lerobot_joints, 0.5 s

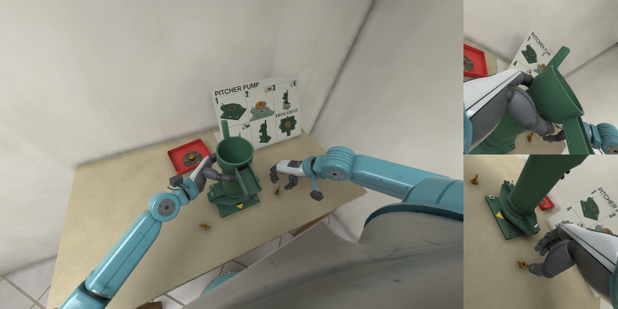R joints -36 60 13 131 44 -44 13, 324 -340 77, 0 0 -100, 93 36 0, 30, tips 15 25 125, 24 69 125, 6 69 125. L joints 32 10 -58 94 73 -21 53, 392 -184 207, -35 -94 1, -92 34 19, 81, tips 6 -1 123, 23 -97 125, 7 -98 125. Torso joints 320. Base. Head -28 50. Camera 132 -36 611, 57 -30 -77, -46 -89 0
{"right_j1.pos": -36.2, "right_j2.pos": 60.4, "right_j3.pos": 12.5, "right_j4.pos": 130.9, "right_j5.pos": 43.6, "right_j6.pos": -44.4, "right_j7.pos": 12.5, "right_grip.pos": 31, "right_thumb_x.pos": 15.3, "right_thumb_y.pos": 24.7, "right_thumb_z.pos": 124.7, "right_index_x.pos": 23.8, "right_index_y.pos": 69.3, "right_index_z.pos": 125.1, "right_middle_x.pos": 6.2, "right_middle_y.pos": 69.4, "right_middle_z.pos": 125.2, "left_j1.pos": 32.0, "left_j2.pos": 9.8, "left_j3.pos": -58.1, "left_j4.pos": 93.5, "left_j5.pos": 73.1, "left_j6.pos": -20.9, "left_j7.pos": 53.2, "left_grip.pos": 85, "left_thumb_x.pos": 6.4, "left_thumb_y.pos": -1.4, "left_thumb_z.pos": 123.0, "left_index_x.pos": 23.1, "left_index_y.pos": -97.4, "left_index_z.pos": 124.6, "left_middle_x.pos": 7.0, "left_middle_y.pos": -98.1, "left_middle_z.pos": 125.4, "t1.pos": 320.1, "forward.pos": 0.0, "left.pos": 0.0, "turn_left.pos": 0.0, "pan.pos": -27.6, "tilt.pos": 50.2}

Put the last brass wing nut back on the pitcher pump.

{"right_j1.pos": -36.3, "right_j2.pos": 60.4, "right_j3.pos": 12.7, "right_j4.pos": 130.9, "right_j5.pos": 43.7, "right_j6.pos": -44.4, "right_j7.pos": 12.5, "right_grip.pos": 32, "right_thumb_x.pos": 15.5, "right_thumb_y.pos": 24.7, "right_thumb_z.pos": 124.7, "right_index_x.pos": 23.8, "right_index_y.pos": 69.4, "right_index_z.pos": 125.1, "right_middle_x.pos": 6.1, "right_middle_y.pos": 69.7, "right_middle_z.pos": 125.2, "left_j1.pos": 35.4, "left_j2.pos": 21.0, "left_j3.pos": -57.3, "left_j4.pos": 99.9, "left_j5.pos": 75.8, "left_j6.pos": -27.0, "left_j7.pos": 49.5, "left_grip.pos": 100, "left_thumb_x.pos": 15.3, "left_thumb_y.pos": 12.7, "left_thumb_z.pos": 122.5, "left_index_x.pos": 24.0, "left_index_y.pos": -106.3, "left_index_z.pos": 124.3, "left_middle_x.pos": 6.1, "left_middle_y.pos": -107.4, "left_middle_z.pos": 125.2, "t1.pos": 320.0, "forward.pos": -0.1, "left.pos": 0.1, "turn_left.pos": 0.0, "pan.pos": -27.6, "tilt.pos": 50.2}
